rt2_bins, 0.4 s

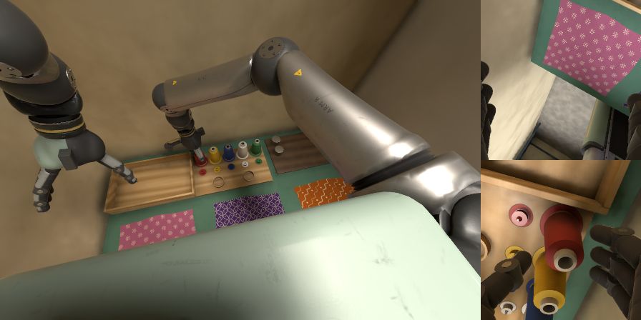R 529 91 900, 5 -3 -100, 94 35 3, 56, tips 0 -38 145, 23 36 147, 0 36 146, -23 36 146. L 314 289 1148, -31 29 -91, 25 -89 -37, 126, tips 0 76 145, 23 -74 147, 0 -74 147, -23 -74 147. Base. Head -12 60. Camera 118 -13 1494, 49 -10 -87, -21 -98 0

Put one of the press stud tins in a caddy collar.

0 126 105 158 128 128 146 141 128 128 128 128 128 128 128 128 128 128 128 128 128 128 128 128 128 128 0 128 128 128 128 128 128 128 128 128 128 128 128 128 128 128 128 128
